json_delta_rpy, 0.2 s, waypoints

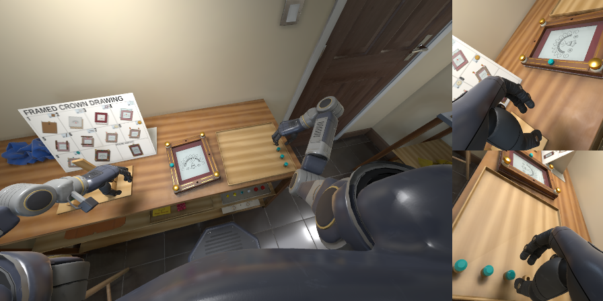R 453 -373 877, 0 -1 -100, 30 95 -1, 28, tips 15 25 125, 24 69 126, 7 69 125, -9 41 66, -21 39 60. L 372 312 931, 0 0 -100, -86 50 0, 34, tips 15 -22 124, 24 -71 126, 6 -71 125, -10 -40 66, -21 -39 60. Base. Head -13 57. Camera 101 -15 1469, 53 -12 -84, -22 -97 0

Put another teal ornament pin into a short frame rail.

{"right": {"position": {"x": 0.4, "y": 0.1, "z": -3.2}, "grip": 0.30, "thumb": {"thumb_x": 0.2, "thumb_y": -0.1, "thumb_z": 0.0}, "index": {"index_x": 0.0, "index_y": 0.1, "index_z": 0.0}, "middle": {"middle_x": 0.0, "middle_y": 0.1, "middle_z": 0.0}, "ring": {"ring_x": 0.0, "ring_y": 0.1, "ring_z": -0.4}, "little": {"little_x": 0.2, "little_y": 0.1, "little_z": 0.0}}, "left": {"position": {"x": -0.1, "y": -0.3, "z": 0.1}, "thumb": {"thumb_x": 0.1, "thumb_y": 0.2, "thumb_z": 0.0}, "index": {"index_x": 0.0, "index_y": 0.1, "index_z": 0.0}, "middle": {"middle_x": -0.1, "middle_y": 0.5, "middle_z": -0.3}, "ring": {"ring_x": -0.1, "ring_y": 0.0, "ring_z": -0.1}, "little": {"little_x": 0.2, "little_y": 0.1, "little_z": 0.1}}, "head": {"pan": 0.1, "tilt": -0.1}}
